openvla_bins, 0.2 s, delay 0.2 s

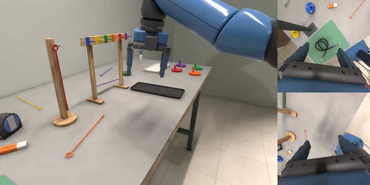R 22 -68 531, -11 87 48, 99 9 7, 94. L -278 -15 129, -19 84 50, 97 7 24, 94. Base. Camera 327, 0 -92 -39

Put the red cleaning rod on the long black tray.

128 128 128 128 128 128 255 128 128 128 128 128 128 255 125 117 130
